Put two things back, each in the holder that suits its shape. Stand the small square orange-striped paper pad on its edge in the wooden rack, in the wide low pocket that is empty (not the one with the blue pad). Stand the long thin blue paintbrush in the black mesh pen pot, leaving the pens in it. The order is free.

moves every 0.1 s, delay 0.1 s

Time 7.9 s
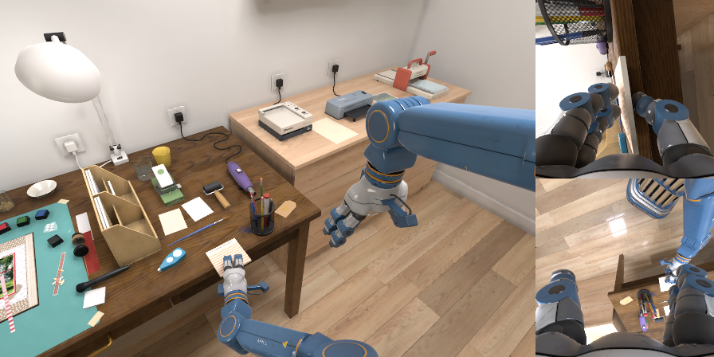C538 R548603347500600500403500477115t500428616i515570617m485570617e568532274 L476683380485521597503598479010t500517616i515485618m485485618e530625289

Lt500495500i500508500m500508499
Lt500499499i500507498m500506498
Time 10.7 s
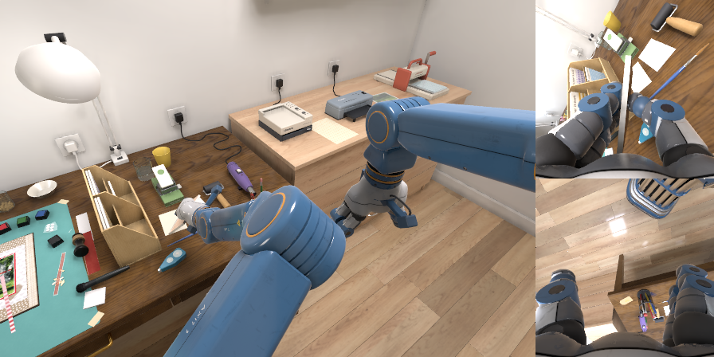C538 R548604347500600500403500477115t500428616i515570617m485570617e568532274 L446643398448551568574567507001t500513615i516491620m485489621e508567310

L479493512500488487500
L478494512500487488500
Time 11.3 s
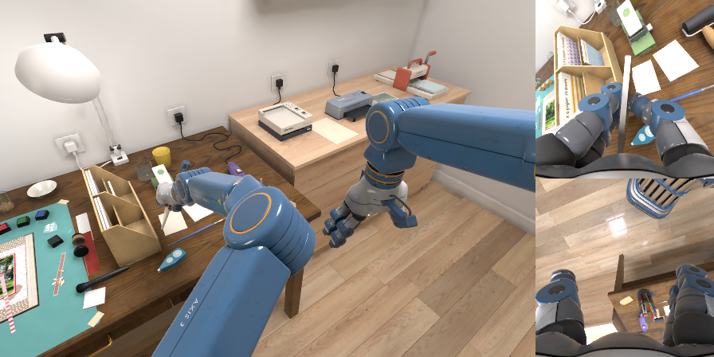C538 R548604347500600500403500477115t500428616i515570617m485570617e568532274 L431639406448568552585543529001t500513615i515491620m485489620e500575318

L476499512499487488500
L476500511499488487500
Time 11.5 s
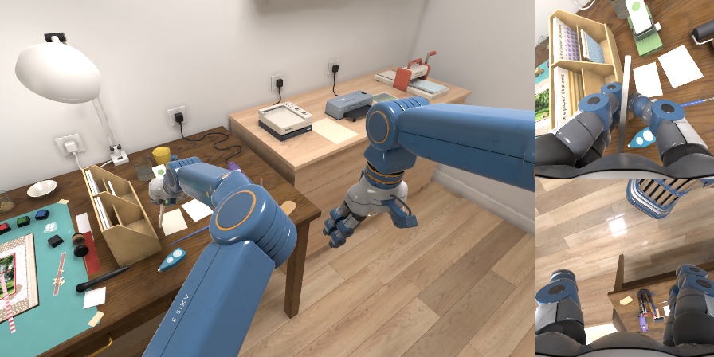C538 R548604347500600500403500477115t500428616i515570617m485570617e568532274 L426639410450573546586535538001t500513615i515491620m485489620e494578323

L475500510500488487500
L473501508500487488500
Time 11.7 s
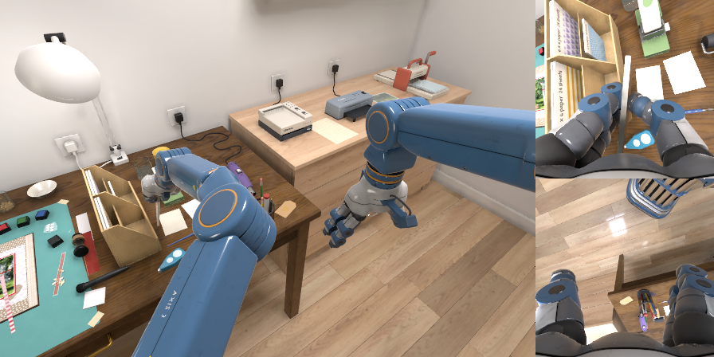C538 R548604347500600500403500477115t500428616i515570617m485570617e568532274 L420639412453579541585527546001t500513615i515491620m485489620e486580326

L472503503500488488500
L471506493500489488500
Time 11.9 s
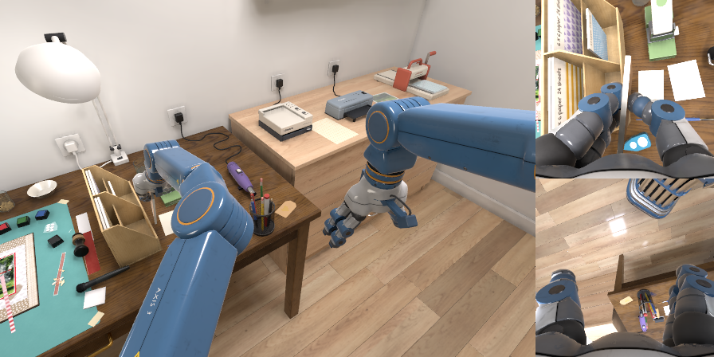C538 R548604347500600500403500477115t500428616i515570617m485570617e568532274 L415640414457583536582519555001t500513615i515491620m485489620e478582330

L472508486500491490500
L483505489500495495500
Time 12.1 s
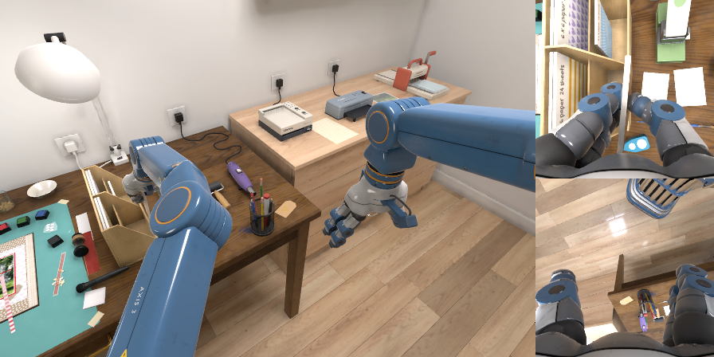C538 R548604347500600500403500477115t500428616i515570617m485570617e568532274 L408641413462587532578512562001t500513615i515491620m485489620e470582331

hold
hold
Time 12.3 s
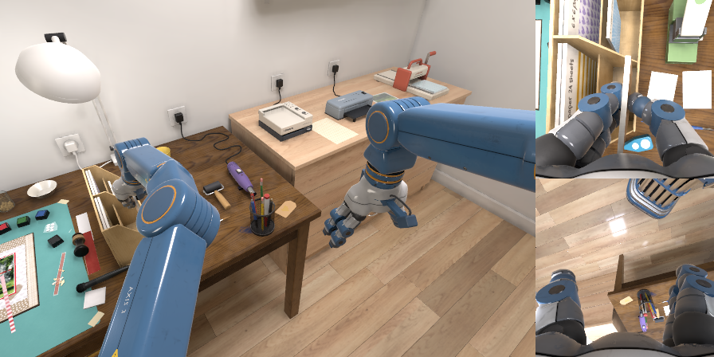C538 R548604347500600500403500477115t500428616i515570617m485570617e568532275 L404642411464588530576508565001t500513615i515491620m485489621e467582331

hold
L500514499500499499500
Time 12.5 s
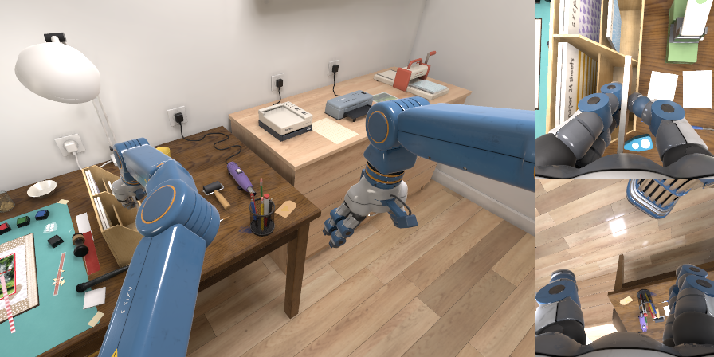C538 R548604347500600500403500477115t500428616i515570617m485570617e568532274 L404642410464588530575508565001t500513615i515491620m485489621e466582331

L500528499
L500533500
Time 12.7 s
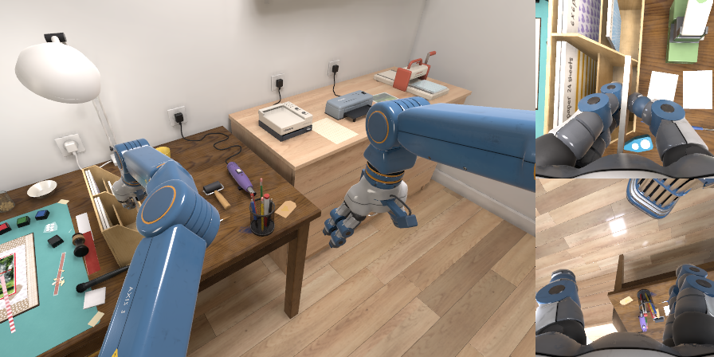C538 R548604347500600500403500477115t500428616i515570617m485570617e568532275 L404645410465589530575508566001t500513615i515491620m485489621e466583332

L500531500501499499500
L500522499
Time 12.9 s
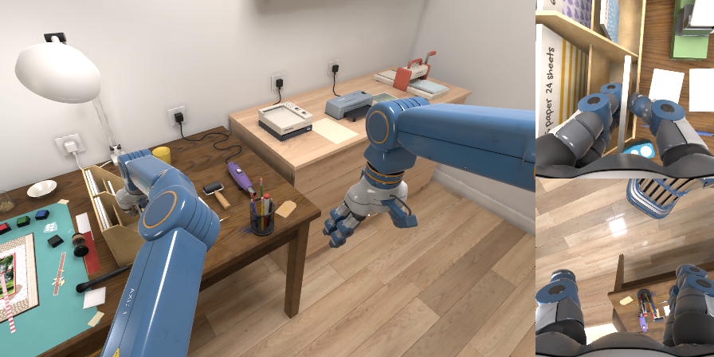C538 R548604347500600500403500477115t500428616i515570617m485570617e568532274 L404652410465589530575508566001t500513615i515491620m485489620e466587332

L500512499500500500500
L501509499
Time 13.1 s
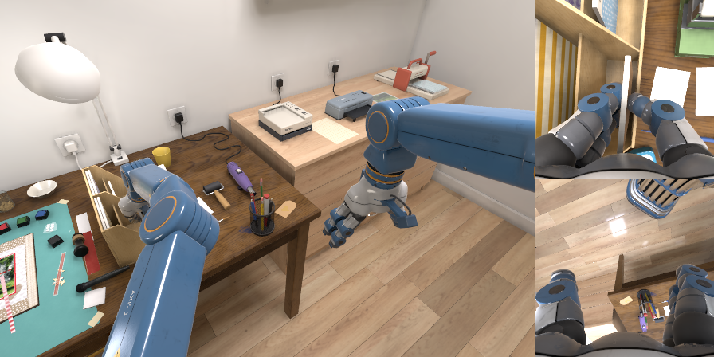C538 R548604347500600500403500477115t500428616i515570617m485570617e568532274 L404658410465589530574506567001t500513615i515491620m485489620e465589333

L500507500
hold
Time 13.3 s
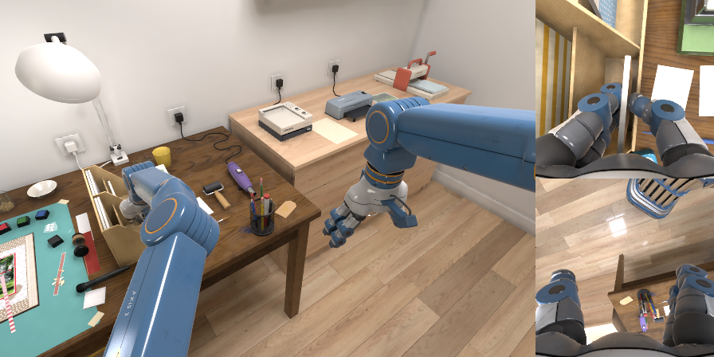C538 R548604347500600500403500477115t500428616i515570617m485570617e568532274 L404660410465589530574507566001t500513615i515491620m485489620e465591333

hold
hold
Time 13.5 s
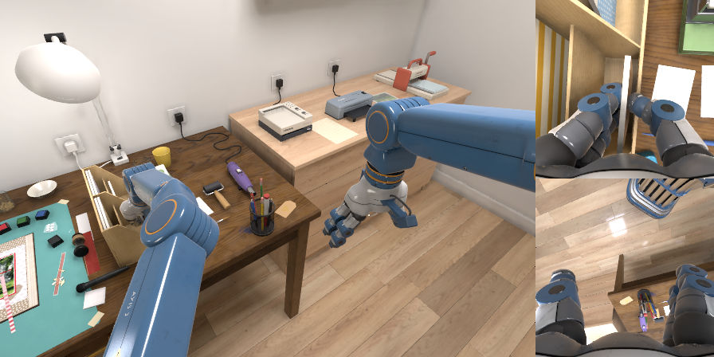C538 R548604347500600500403500477115t500428616i515570617m485570617e568532275 L404661410465589530574507566000t500513615i515491620m485489621e465591333

Lt500497499i499502499m500505498
Lt500501500i500499500m500501500
Li500498500m500498498
Lt500502500i500500497m500495499
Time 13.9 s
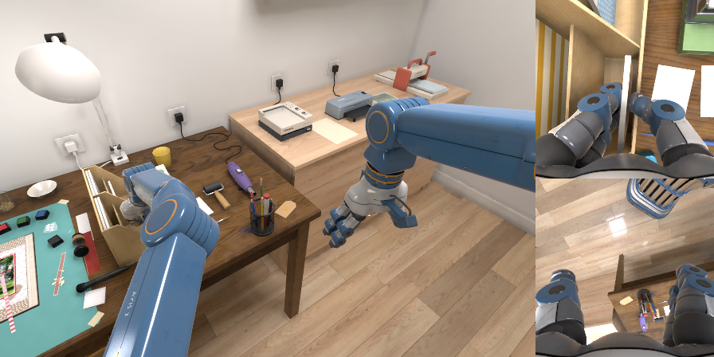C538 R548604347500600500403500477115t500428616i515570617m485570617e568532275 L404661410465589530575507566002t500514615i515491620m485488621e465591333

Lt500502499i500499496m500497497
Lt500503500i500494499m500493500
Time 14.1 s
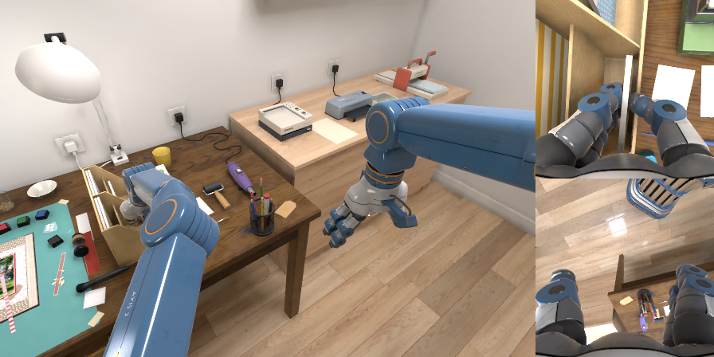C538 R548604347500600500403500477115t500428616i515570617m485570617e568532275 L404661410465589530574507566004t500515615i516492620m485487620e465591333

L500500500t500506500i500487497m500492499
Lt500507501i499484499m500495499
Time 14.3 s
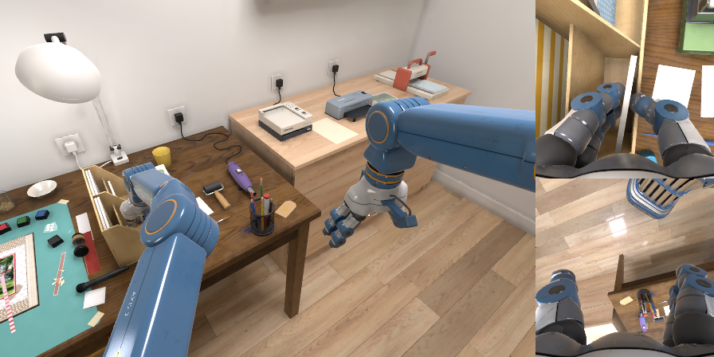C538 R548604347500600500403500477115t500428616i515570617m485570617e568532274 L404661410465589530574507566007t500517615i516491618m485484619e465591333

Lt500504501i500490499
Li500496500
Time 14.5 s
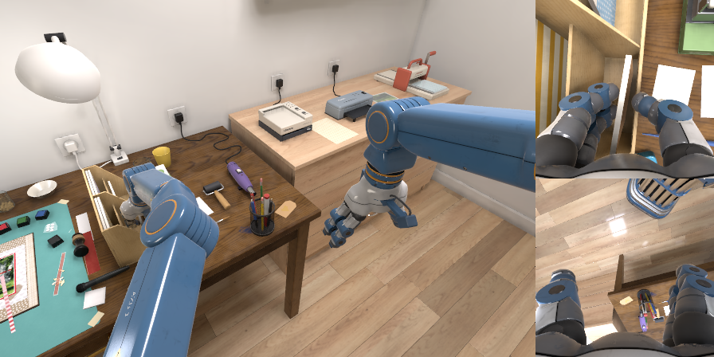C538 R548604347500600500403500477115t500428616i515570617m485570617e568532274 L404661410465589530574507566017t500521615i515482617m485481618e465591333

L500496499t500499500
L500489499t500499500
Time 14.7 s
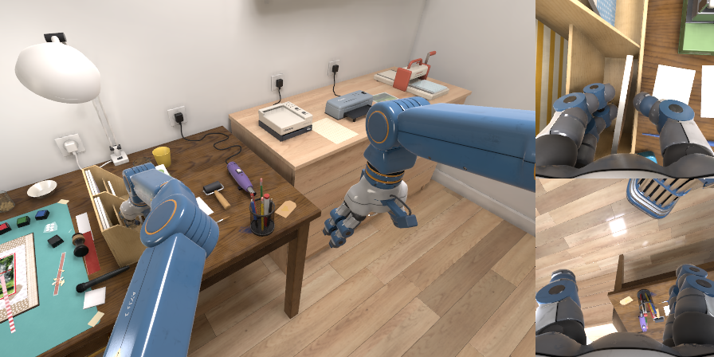C538 R548604347500600500403500477115t500428616i515570617m485570617e568532274 L404661410465589530574507566019t500522616i515480617m485481618e465591333

L500483500
L500481500
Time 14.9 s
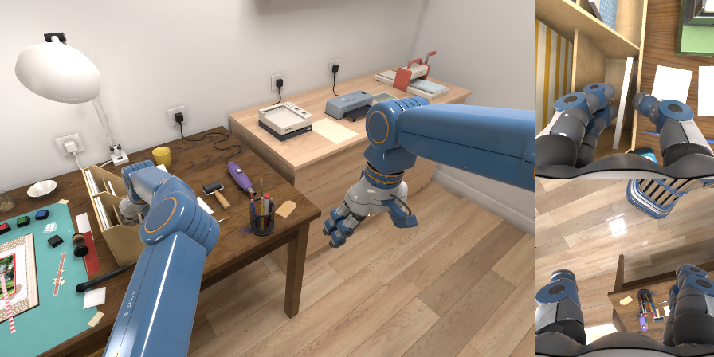C538 R548604347500600500403500477115t500428616i515570617m485570617e568532274 L404658410465589530575507566018t500521616i515480617m485481618e465590333

L505479502501503500500e505491499
L513474507503506500500e509484496
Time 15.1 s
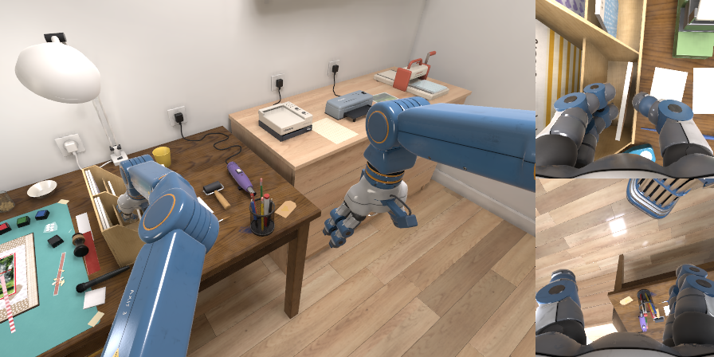C538 R548604347500600500403500477115t500428616i515570617m485570617e568532275 L404654411466589530575507566018t500521616i515480617m485481618e465587332

L522477510504510501500e512481495
L529487510505513501500e516483494
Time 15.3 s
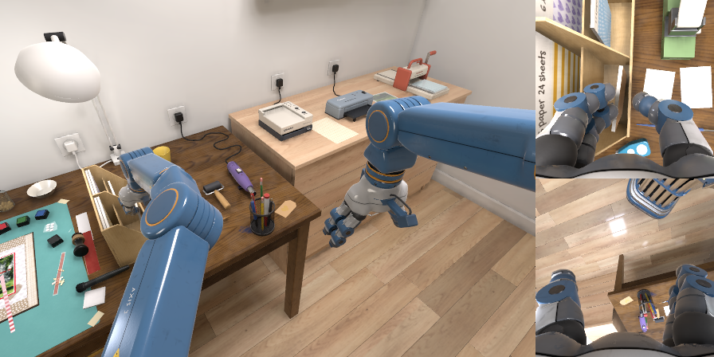C538 R548603347500600500403500477115t500428616i515570617m485570617e568532274 L408648413467588535579505561018t500521616i515480617m485481618e467584331

L532497509506514500500
L533500510506514500500
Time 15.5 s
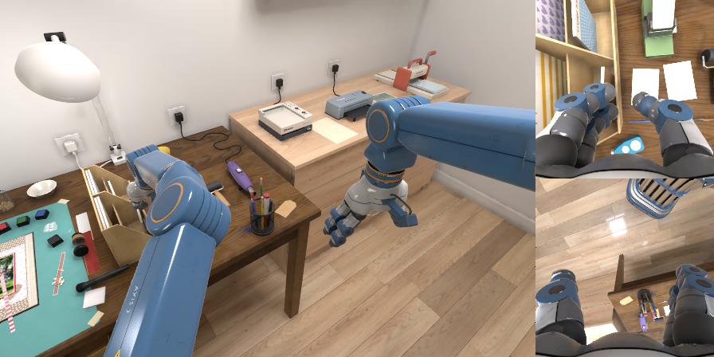C538 R548603347500600500403500477115t500428616i515570617m485570617e568532274 L415646415471586542585503553018t500521616i515480617m485481618e471580330

L526501507504511501500
L511500503
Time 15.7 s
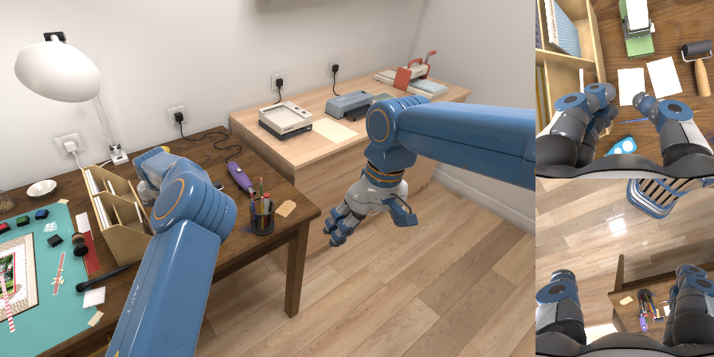C538 R548603347500600500403500477115t500428616i515570617m485570617e568532274 L422646417475584548590501544018t500521616i515480617m485481618e474576329

hold
hold
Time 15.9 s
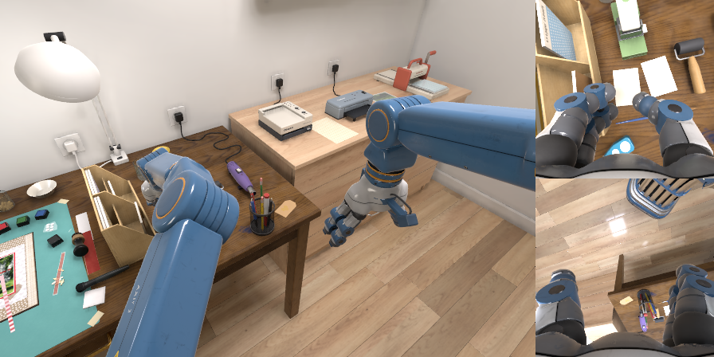C538 R548603347500600500403500477115t500428616i515570617m485570617e568532274 L423646418476584549591502542018t500521616i515480617m485481618e474575328

L500500499
L510503503502504500500t500495500i500504500m500506500
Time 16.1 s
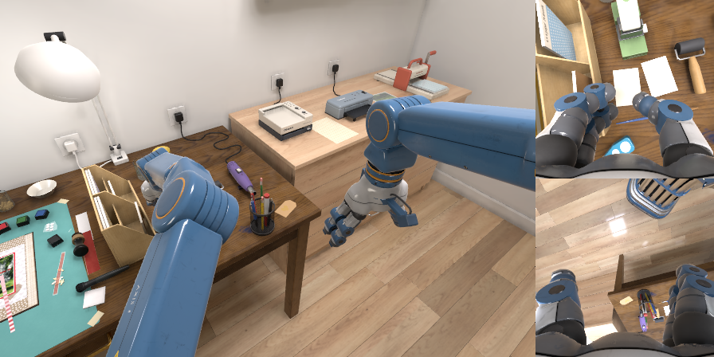C538 R548603347500600500403500477115t500428616i515570617m485570617e568532274 L423646417476584549591502542018t500521616i515480617m485481618e475575328

L525510509505511500500
L535514512507516501500t500495500i500504500
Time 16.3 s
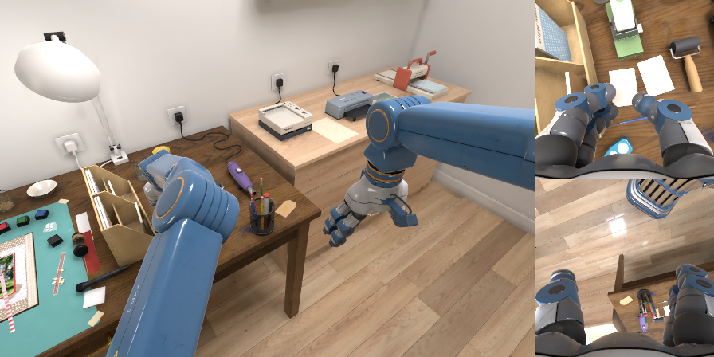C538 R548603347500600500403500477115t500428616i515570617m485570617e568532274 L427647419478582552593501537015t500519616i515481617m485482618e475575328

L538515513507517501500t500495500i500505500m500507502
L538516514507517501500t500495500i500505502m500507502e488497501
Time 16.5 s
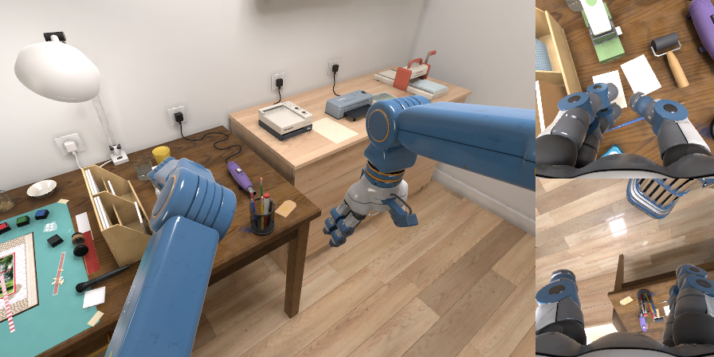C538 R548603347500600500403500477115t500428616i515570617m485570617e568532274 L435651422485579559597500525009t500516616i515484617m485485618e474573328

L539516514507517500500t500495500i500506503m500508500e482500503
L538515514507517500500t500495500i500507502e477503504
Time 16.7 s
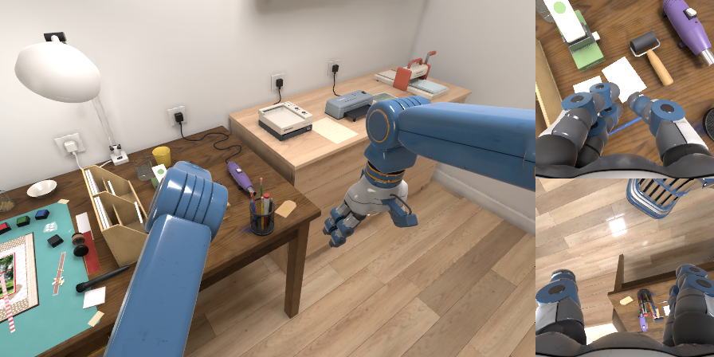C538 R548603347500600500403500477115t500428616i515570617m485570617e568532274 L444655425493576565599499512005t500514616i515486619m485487621e472573328

L538515514508517501500t500495500i500508499e477509505
L529511511506514501500t500499499i500505498m499500500e483510504
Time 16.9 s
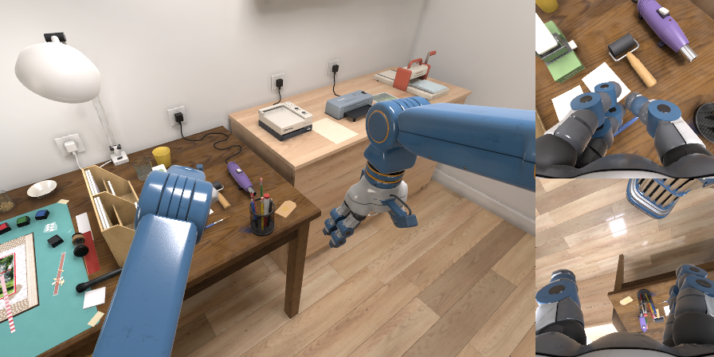C538 R548604347500600500403500477115t500428616i515570617m485570617e568532274 L452659428501572569600500499000t500511616i515488621m485492620e467574329

L513504505t500497498i500505498m500502499e492506502
Lt500495496i500505497m500504498e498501500
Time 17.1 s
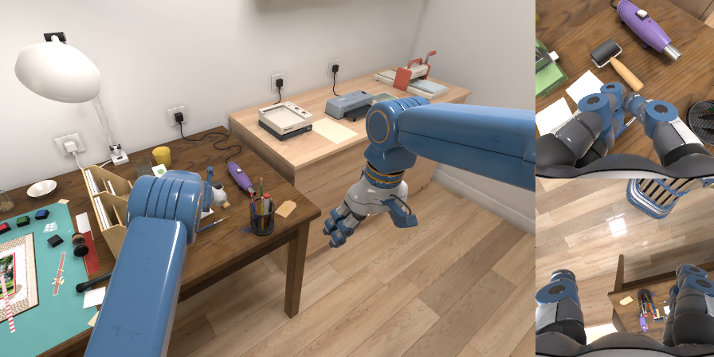C538 R548604347500600500403500477115t500428616i515570617m485570617e568532274 L458661430506570571600501491000t500510616i515493619m485492619e463576330

Lt500493496i500505498m500506497
hold
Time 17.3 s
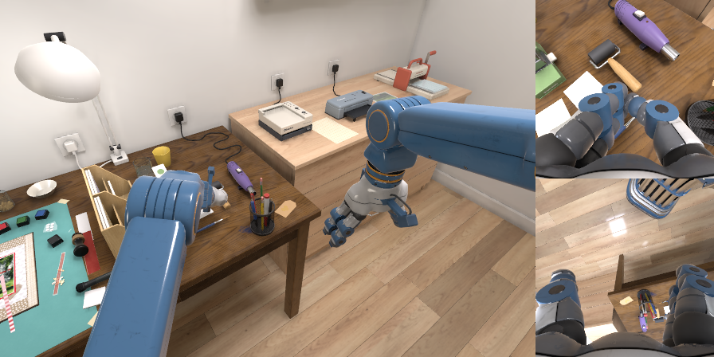C538 R548603347500600500403500477115t500428616i515570617m485570617e568532274 L458661430507570571600501490000t500508614i515495618m485494619e463576330

L499507500t500497498i500502499m500503498
L499520500t500501501i500498501m500499501
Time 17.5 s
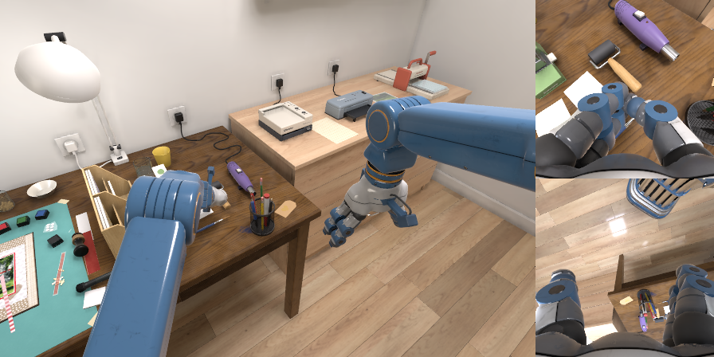C538 R548603347500600500403500477115t500428616i515570617m485570617e568532274 L458661430507570571600500490000t500507614i516495618m485495618e463576330

L500528500
L500530499
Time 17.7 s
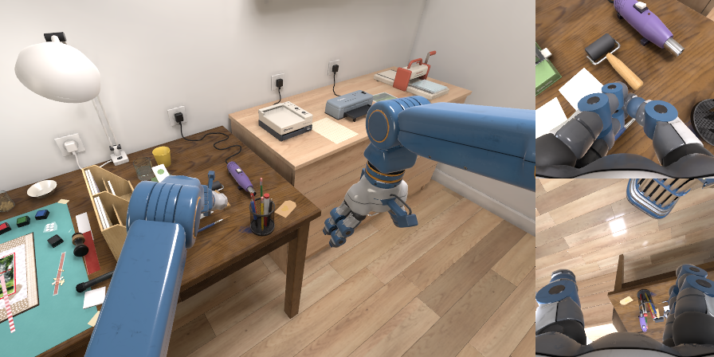C538 R548603347500600500403500477115t500428616i515570617m485570617e568532274 L458666430507570571600500490000t500507614i516494619m485494619e462579331

L500525499
L500517500t500498498i499502499m500503499
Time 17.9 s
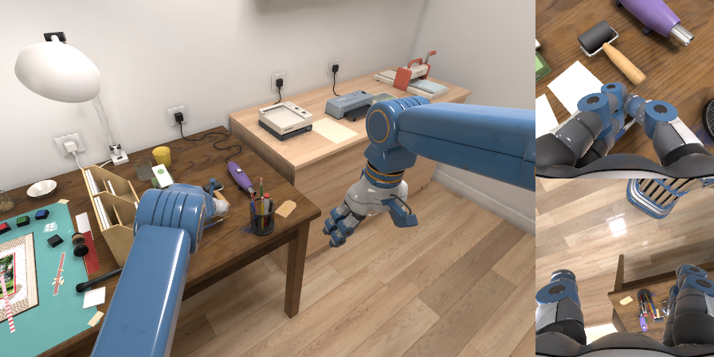C538 R548603347500600500403500477115t500428616i515570617m485570617e568532274 L458673430507570571600500490000t500508615i516493619m484493619e463584332

L501510494t500495496i499505497m500506497
L504505482
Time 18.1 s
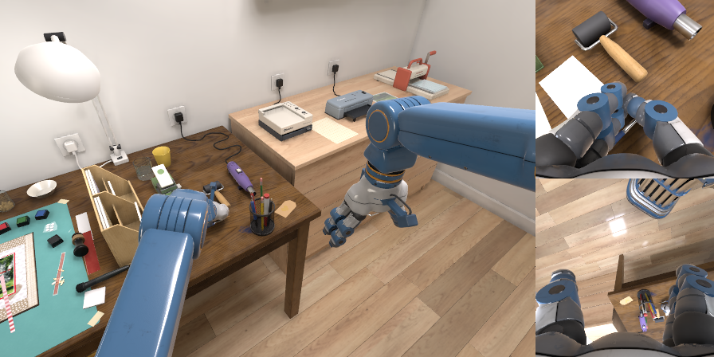C538 R548603347500600500403500477115t500428616i515570617m485570617e568532274 L458676430507570571600500490000t500507614i516494619m484494619e463588333

L506500475t500497499i500504498m500504498
L505499473t500500501i500499500m499500500
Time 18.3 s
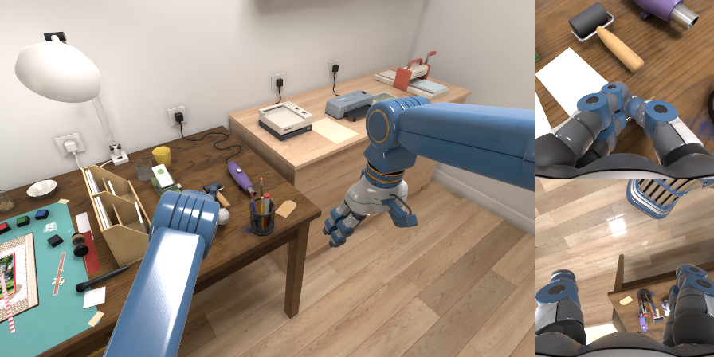C538 R548603347500600500403500477115t500428616i515570617m485570617e568532274 L459677425507570571600500490000t500506613i516495618m485495618e468587332

L504499473
L503499474i499500500
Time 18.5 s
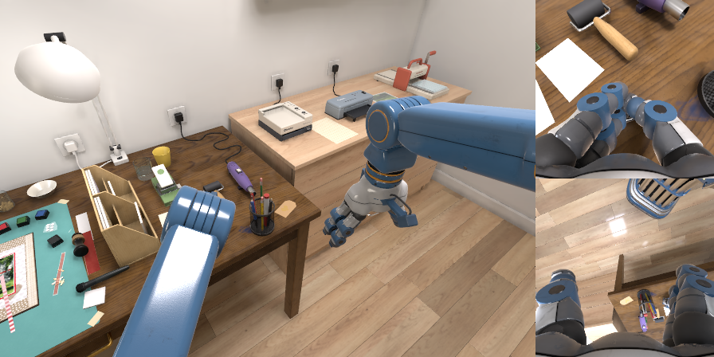C538 R548603347500600500403500477115t500428616i515570617m485570617e568532274 L460677419507570571600500490000t500507614i516494618m484495618e474583331

L503494480
L501485490m501501500
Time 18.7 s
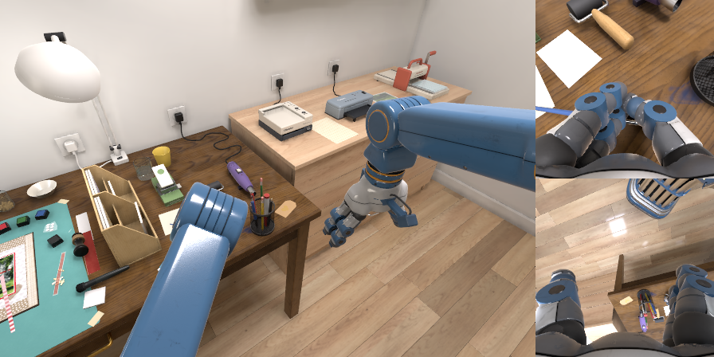C538 R548603347500600500403500477115t500428616i515570617m485570617e568532274 L460677413507570571600500490000t500507615i516493619m484494619e478581329

L500483496499503501500
L499486497497509504500
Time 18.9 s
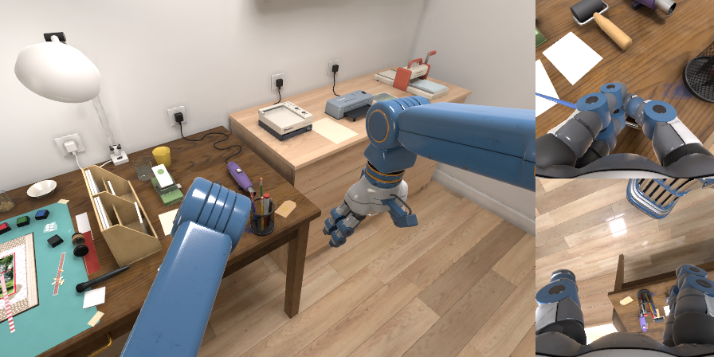C538 R548603347500600500403500477115t500428616i515570617m485570617e568532274 L461673412507570571599501490000t500507615i516494619m484494619e480577328

L498490495496513506500t500499500
L498492494495514507500
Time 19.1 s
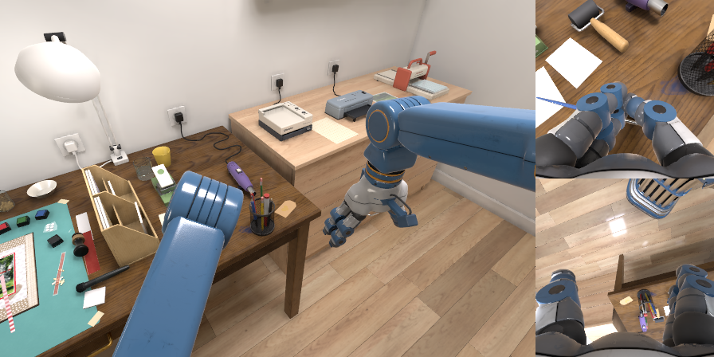C538 R548603347500600500403500477115t500428616i515570617m485570617e568532274 L460670411510572569598504481000t500507615i516494619m484494619e478574327

L498493494495514507500
L498492494495515507500
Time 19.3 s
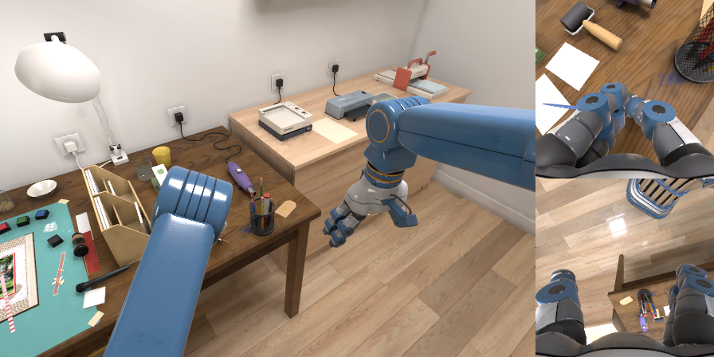C538 R548603347500600500403500477115t500428616i515570617m485570617e568532274 L460668410513575565595509470000t500506615i516494619m484494619e474571327

L498492494495515507500
L498493494495514507500
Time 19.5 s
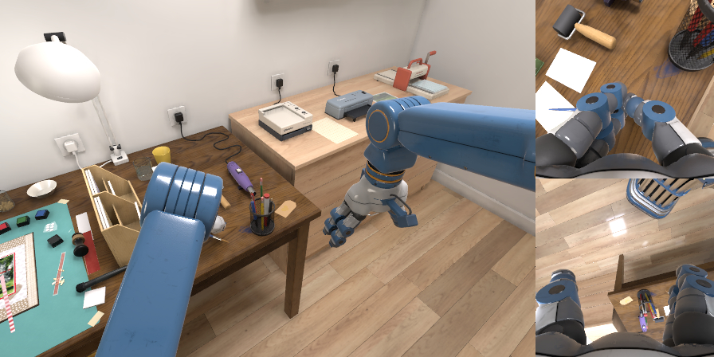C538 R548603347500600500403500477115t500428616i515570617m485570617e568532274 L460667408516578560590513459000t500506615i516494619m484494619e471569326

L498494495496511506500
hold
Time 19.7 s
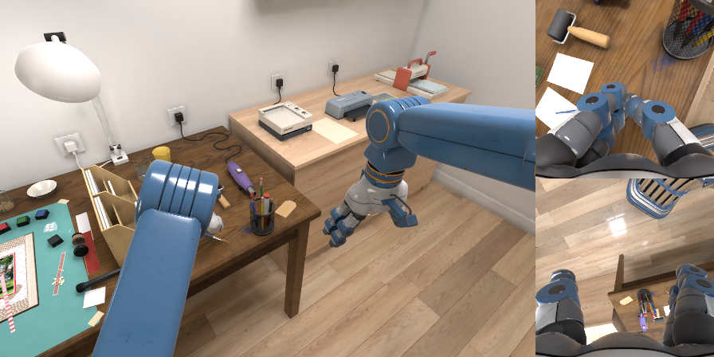C538 R548603347500600500403500477115t500428616i515570617m485570617e568532274 L459665407518581556585516450000t500506615i516494619m484494619e470567326

hold
hold
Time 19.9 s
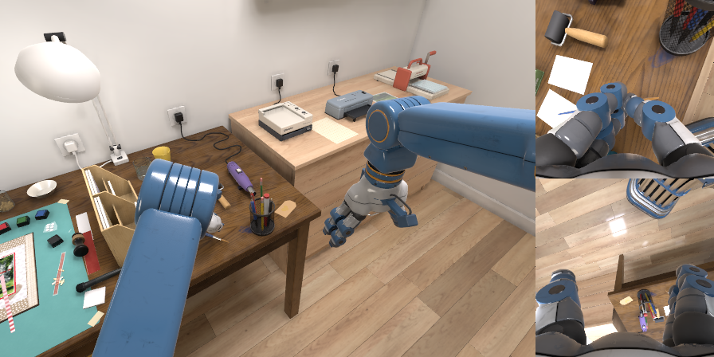C538 R548603347500600500403500477115t500428616i515570617m485570617e568532274 L459665407518582555584516448000t500506615i516494619m484494619e470567326

Li500503499
Lt500509504i500492503m501492503
Lt500527509i499470507m501470507
Lt500550506i499447503m500448503
